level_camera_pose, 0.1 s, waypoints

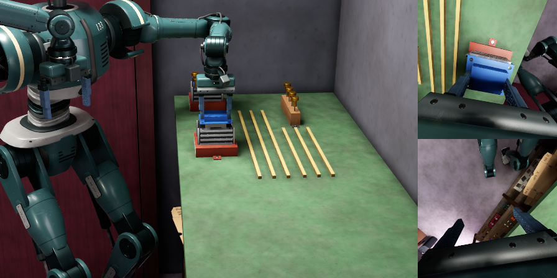R -349 572 1539, 0 100 0, 65 0 76, 110. L 21 711 1853, 0 100 0, -100 0 -7, 68. Base. Camera 1623, 0 39 92, 100 0 0
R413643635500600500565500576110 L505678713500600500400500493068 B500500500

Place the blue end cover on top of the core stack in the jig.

L505680713500600500400500493061
